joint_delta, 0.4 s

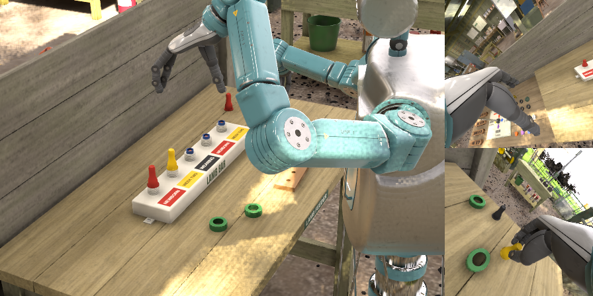R joints 17 48 14 74 5 -93 78, 363 -699 77, 0 -1 -100, -25 -97 1, 13, tips 15 31 124, 24 58 125, 7 60 125. L joints 115 45 -54 100 81 -114 49, 458 250 530, 0 0 -100, -100 0 0, 96, tips 15 12 123, 21 -106 124, 4 -106 125. Torso joints 332. Base. Camera 180 1476 1087, 15 -86 -48, -99 -16 -2

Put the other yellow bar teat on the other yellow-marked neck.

R531480439627520460428498t500501500i500499500m500499500
